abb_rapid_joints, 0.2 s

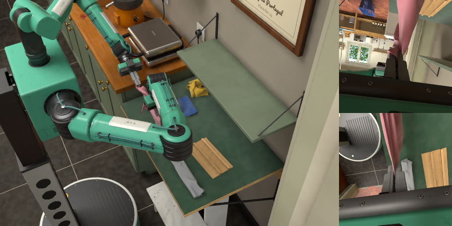R joints 95 49 -102 127 89 -73 -12, 447 -153 278, 0 15 -99, 100 0 0, 2. L joints 104 49 -137 122 26 20 -136, 447 70 278, 0 -93 -37, 100 0 -2, 2. Torso joints 764. Base. Camera 25 -1251 1504, 28 63 -72, 89 -45 -5
T_ROB_R: MoveAbsJ [94.6,48.7,-102.1,127.0,88.9,-72.9,-12.3], vmax, fine, tool0;
T_ROB_R: g_MoveTo 1.9;
T_ROB_L: MoveAbsJ [104.0,49.1,-137.1,122.1,26.0,20.1,-136.0], vmax, fine, tool0;
T_ROB_L: g_MoveTo 1.9;
Set_torso [764.4];
Set_base [0.0,0.0,0.0];

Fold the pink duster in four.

T_ROB_R: MoveAbsJ [94.9,48.2,-102.2,127.0,89.1,-73.8,-11.8], vmax, fine, tool0;
T_ROB_R: g_MoveTo 0.0;
T_ROB_L: MoveAbsJ [104.0,48.9,-137.3,121.9,25.5,20.5,-136.1], vmax, fine, tool0;
T_ROB_L: g_MoveTo 0.0;
